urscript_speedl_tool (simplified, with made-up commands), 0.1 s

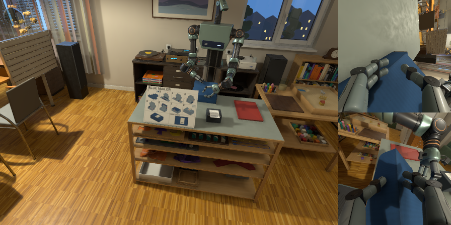R 365 786 1825, 82 47 -33, -19 -32 -93, 35, tips 0 -27 145, 12 25 146, -12 25 147. L 370 850 1679, -77 60 23, -50 -79 36, 26, tips 0 22 146, 12 -20 147, -12 -21 147. Base. Camera 1754, 2 54 84, 100 -3 0

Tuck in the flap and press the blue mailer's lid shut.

right: speedl(in_tool([-0.028, -0.008, 0.016, -0.41, -0.05, -0.58]), a=5)
right: rq_move(188)
right: set_thumb([0.000, 0.000, 0.000])
right: set_index([0.000, 0.000, 0.000])
right: set_middle([0.000, 0.000, 0.000])
left: speedl(in_tool([0.000, 0.000, 0.000, 0.00, 0.00, 0.00]), a=5)
left: rq_move(203)
left: set_thumb([0.000, 0.000, 0.000])
left: set_index([0.000, 0.000, 0.000])
left: set_middle([0.000, 0.000, 0.000])
set_base([0.000, 0.000, 0.00])
